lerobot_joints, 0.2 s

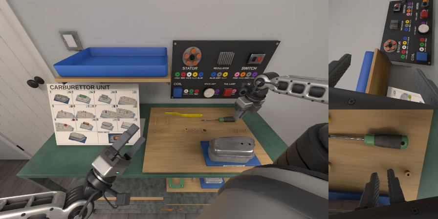R joints 87 107 -103 94 -90 68 3, 274 -601 110, 13 -2 -99, -27 -96 -1, 16. L joints 78 23 -127 114 -84 -57 -136, 344 -102 230, 30 -91 30, 32 -20 -93, 110. Torso joints 480. Base. Head -33 40. Camera 111 -46 523, 64 -42 -64, -54 -84 0
{"right_j1.pos": 87.4, "right_j2.pos": 106.8, "right_j3.pos": -102.6, "right_j4.pos": 93.7, "right_j5.pos": -89.8, "right_j6.pos": 67.6, "right_j7.pos": 2.5, "right_grip.pos": 15, "left_j1.pos": 78.2, "left_j2.pos": 23.5, "left_j3.pos": -126.6, "left_j4.pos": 114.4, "left_j5.pos": -84.3, "left_j6.pos": -56.9, "left_j7.pos": -135.9, "left_grip.pos": 100, "t1.pos": 480.1, "forward.pos": 0.0, "left.pos": 0.0, "turn_left.pos": 0.0, "pan.pos": -33.0, "tilt.pos": 40.0}

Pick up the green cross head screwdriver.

{"right_j1.pos": 89.6, "right_j2.pos": 101.8, "right_j3.pos": -107.3, "right_j4.pos": 84.1, "right_j5.pos": -82.3, "right_j6.pos": 65.0, "right_j7.pos": -31.7, "right_grip.pos": 15, "left_j1.pos": 78.1, "left_j2.pos": 23.4, "left_j3.pos": -126.6, "left_j4.pos": 114.2, "left_j5.pos": -84.5, "left_j6.pos": -57.0, "left_j7.pos": -135.8, "left_grip.pos": 100, "t1.pos": 480.9, "forward.pos": 0.0, "left.pos": 0.0, "turn_left.pos": 0.0, "pan.pos": -32.9, "tilt.pos": 40.0}
